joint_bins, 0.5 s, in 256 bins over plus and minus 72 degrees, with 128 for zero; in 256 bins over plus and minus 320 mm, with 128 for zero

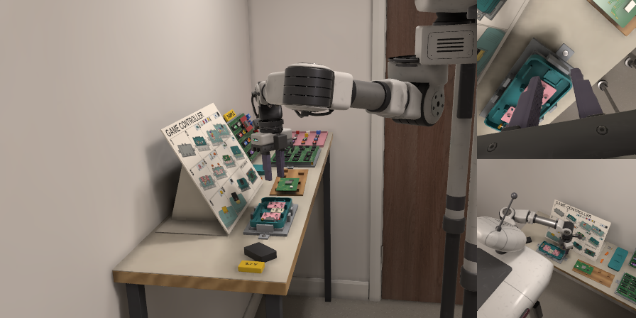R joints -57 102 92 129 80 83 -34, 599 -43 92, -4 3 -100, -60 -80 0, 34. Torso joints 672. Base. Camera 328 1249 483, 27 -93 -25, -96 -26 -6

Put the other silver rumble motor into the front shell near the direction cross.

184 128 135 94 123 149 163 79 128 128 128 128
